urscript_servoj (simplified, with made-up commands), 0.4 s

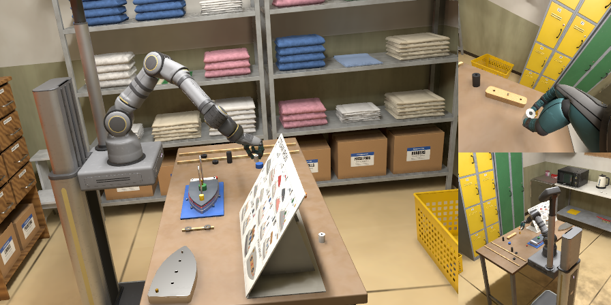R joints -5 37 -41 100 -96 -42 117, 558 -149 121, 10 33 -94, 96 -28 1, 5, tips 13 27 104, 13 52 105, 6 38 53. Torso joints 576. Base. Camera 504 -1649 728, -2 93 -36, 100 -1 -9
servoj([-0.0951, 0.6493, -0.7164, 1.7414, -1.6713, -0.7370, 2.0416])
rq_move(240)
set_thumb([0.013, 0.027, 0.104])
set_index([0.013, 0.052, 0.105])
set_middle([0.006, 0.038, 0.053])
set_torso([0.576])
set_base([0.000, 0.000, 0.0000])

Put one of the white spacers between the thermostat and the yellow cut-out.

servoj([0.0495, 0.4621, -0.8376, 1.8737, -1.8628, -1.0134, 1.8344])
rq_move(255)
set_thumb([0.014, 0.036, 0.102])
set_index([0.014, 0.042, 0.102])
